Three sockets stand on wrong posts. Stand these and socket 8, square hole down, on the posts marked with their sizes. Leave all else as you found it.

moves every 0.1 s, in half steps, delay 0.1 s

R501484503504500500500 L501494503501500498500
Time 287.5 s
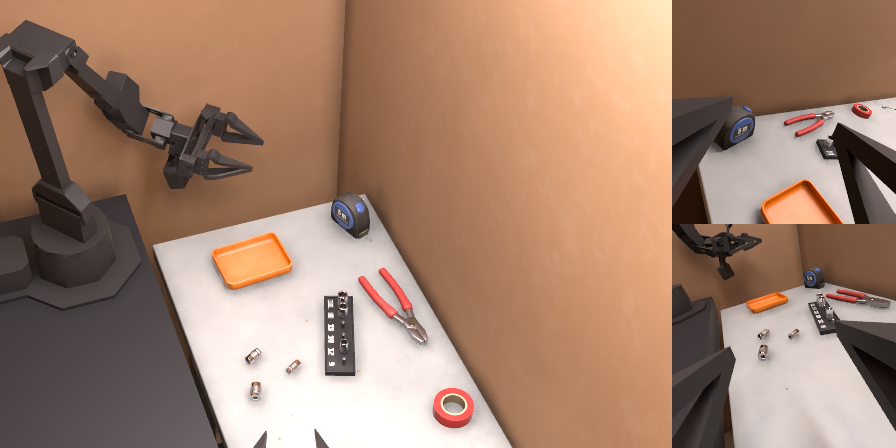C545 R495827476504511599600498496066 L474814597593522471469505405066

L507488494504504500500
L515482484511508500500
L531486458512520507500
L550494431514530514500
L563508402513540522500
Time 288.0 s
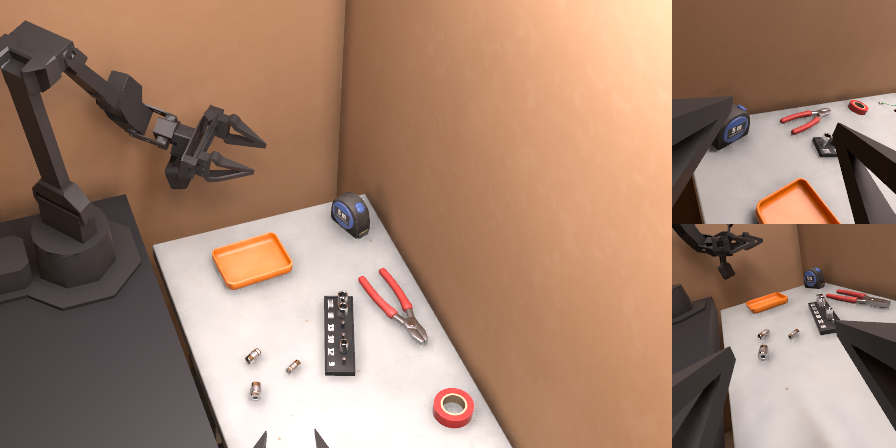C545 R495827476505511599600498496066 L475814595591524467465506406066

L572516384513546528500
L576524373515546529500
L580532368516544530500
L581540366519538529500
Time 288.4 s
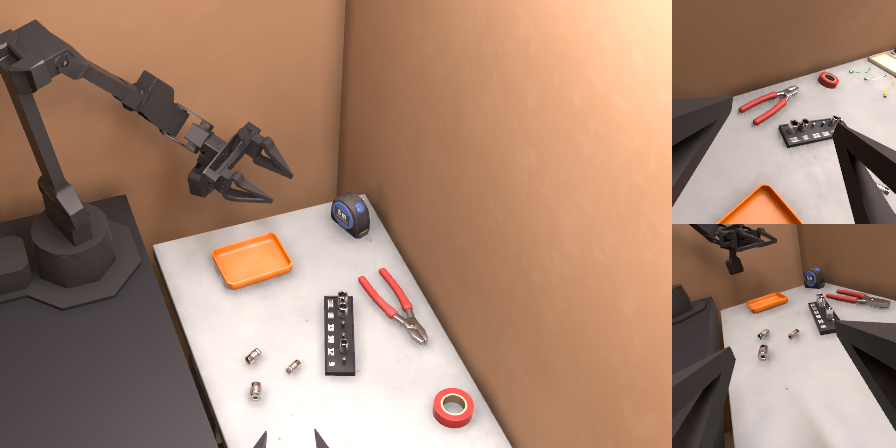C545 R495827476504511599600498496066 L485817579577539450445503417066

L583542367520532527500
L582546369519526522500
L583548373521520519500
L578548380520516514500
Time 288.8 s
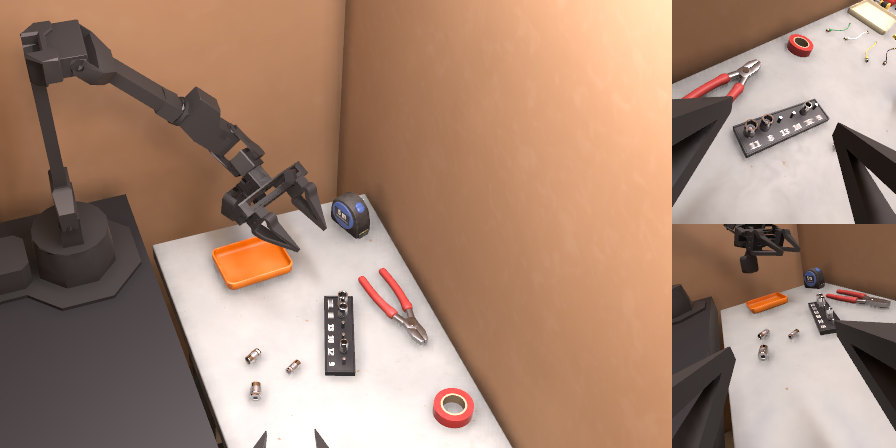C545 R495827476504511599600498496066 L497824558560556442431499428066

L570544390518510509500
L562538406515508506500
L552534426510506502500
L541528447506506500500
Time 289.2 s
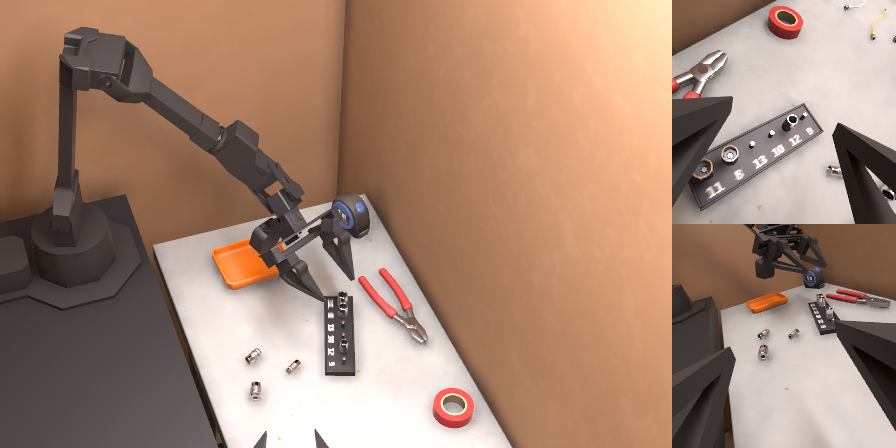C545 R495827476504511599600498496066 L507833541551566444426500433066

L531522465
L523512479
L517504489
L513496494
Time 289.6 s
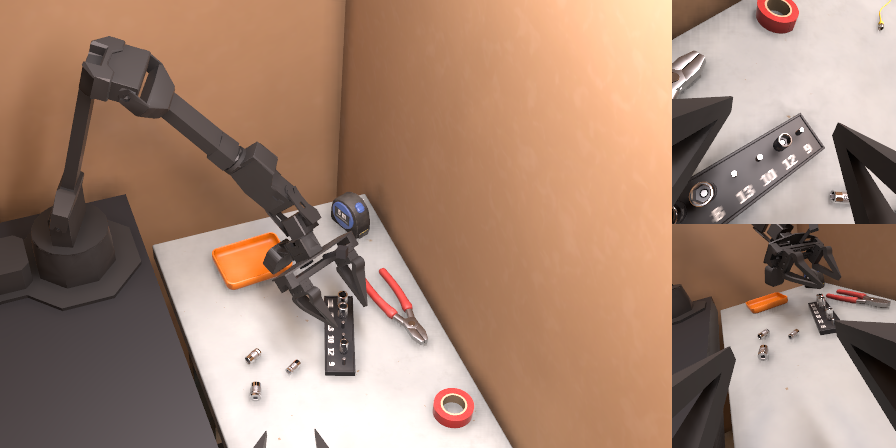C545 R495827476505511599600498496066 L511838535548568445424501435066

hold
L510490497500502496460
L508496495501504496460
L507506492504506495477
